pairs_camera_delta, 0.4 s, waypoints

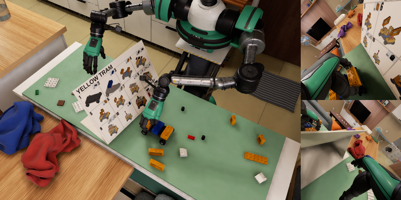R -251 -173 1199, 0 62 79, -31 75 -59, 96, tips 15 -12 123, 21 106 124, 4 106 125, -13 107 122, -28 104 102. L -7 100 1133, 0 61 79, 53 -67 52, 57, tips 15 -12 124, 24 -84 125, 6 -84 125, -10 -43 56, -22 -42 51. Base. Camera 1017, 0 -62 -78

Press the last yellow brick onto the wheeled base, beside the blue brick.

R: position x=+0 y=+0 z=+0 rotation rx=-0.8 ry=+0.1 rz=+0.5 thumb thumb_x=+0 thumb_y=+0 thumb_z=+0 index index_x=+0 index_y=+0 index_z=+0 ring ring_x=+0 ring_y=+0 ring_z=+0 little little_x=+0 little_y=+0 little_z=+0 | L: position x=+1 y=-1 z=-1 rotation rx=+0.1 ry=+0.0 rz=+0.0 grip=-15 thumb thumb_x=+2 thumb_y=-35 thumb_z=-8 index index_x=-2 index_y=+19 index_z=-2 middle middle_x=-1 middle_y=+18 middle_z=-3 ring ring_x=+0 ring_y=+0 ring_z=+0 little little_x=+1 little_y=+0 little_z=+1 | base forward=+1 left=+1 turn_left=+0.0
